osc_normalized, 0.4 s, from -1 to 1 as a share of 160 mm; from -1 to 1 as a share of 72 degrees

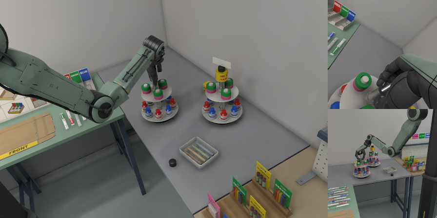R 711 18 218, 0 -1 -100, 76 65 0, 23, tips 19 35 148, 30 76 149, 8 77 150, -13 51 70. Base. Camera -158 -655 893, 63 47 -62, 50 -86 -14

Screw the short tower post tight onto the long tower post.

[-0.001, 0.001, 0.004, 0.004, -0.001, 0.452, 0.56, 0.002, -0.003, 0.008, 0.000, 0.006, 0.006, 0.000, 0.006, 0.000, 0.000, -0.012, 0.048, 0.000, 0.000, 0.000]
